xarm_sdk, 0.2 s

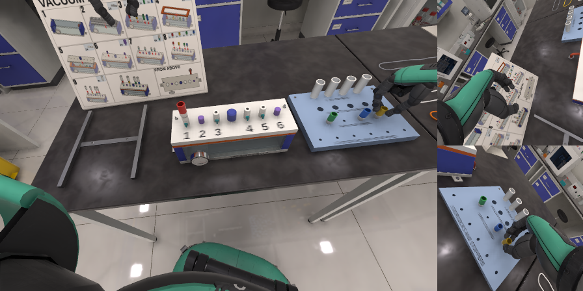R 599 -271 874, -1 -1 -100, 60 80 -1, 12, tips 15 34 125, 24 60 126, 6 60 125, -10 40 66, -22 39 60. L 507 351 1087, 0 0 -100, -94 34 0, 36, tips 15 -21 124, 24 -72 125, 7 -73 125, -10 -40 66, -22 -39 59. Base. Head 17 46. Camera 154 24 1230, 52 21 -83, 29 -96 -5
right.set_servo_cartesian([599.2, -270.5, 874.1, -179.2, -0.2, 142.8])
right.set_gripper_position(104)
right.move_thumb(15.2, 33.6, 124.8)
right.move_index(24.1, 60.0, 125.5)
right.move_middle(5.9, 60.5, 125.2)
right.move_ring(-10.0, 40.0, 65.8)
right.move_little(-21.6, 39.2, 59.7)
left.set_servo_cartesian([506.8, 351.2, 1086.7, -179.8, 0.0, -110.1])
left.set_gripper_position(320)
left.move_thumb(14.7, -21.3, 124.3)
left.move_index(24.1, -72.1, 125.3)
left.move_middle(6.6, -72.7, 125.4)
left.move_ring(-9.9, -39.9, 65.9)
left.move_little(-21.7, -39.5, 59.0)
base.move(0.0, 0.0, 0.0)
head.move(17.2, 45.8)

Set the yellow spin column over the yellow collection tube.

right.set_servo_cartesian([599.2, -270.5, 874.0, -179.2, -0.2, 142.8])
right.set_gripper_position(0)
right.move_thumb(15.3, 35.1, 124.1)
right.move_index(23.6, 59.1, 125.0)
right.move_middle(5.9, 57.0, 125.0)
right.move_ring(-10.0, 40.0, 65.9)
right.move_little(-21.4, 39.2, 59.8)
left.set_servo_cartesian([506.8, 351.3, 1086.7, -179.8, 0.0, -110.0])
left.set_gripper_position(319)
left.move_thumb(14.8, -21.4, 124.3)
left.move_index(24.0, -71.7, 125.3)
left.move_middle(6.6, -72.8, 125.4)
left.move_ring(-9.9, -39.9, 65.8)
left.move_little(-21.3, -39.6, 58.6)
